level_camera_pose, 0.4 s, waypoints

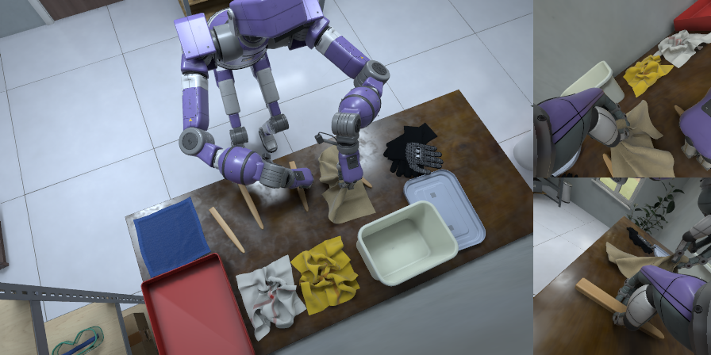R 115 1184 424, 2 100 0, 96 -2 27, 17, tips 15 29 124, 24 62 125, 6 62 125, -10 40 62. L 249 1083 397, 0 100 1, -33 -1 95, 0, tips 16 -42 122, 23 -56 125, 6 -54 124, -10 -43 56. Base. Camera 1200, 0 94 35, 100 0 0
R529796356502600500596498527017t500500500i500500500m500500500r500500500 L562771349500600501467499595000t500500500i500500500m500500500r500500500 B500500500

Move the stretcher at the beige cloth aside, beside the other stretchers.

R529794356502600500596498527003t501514496i499493498m500493497r500501495 Lt501492497i499505498m500502498
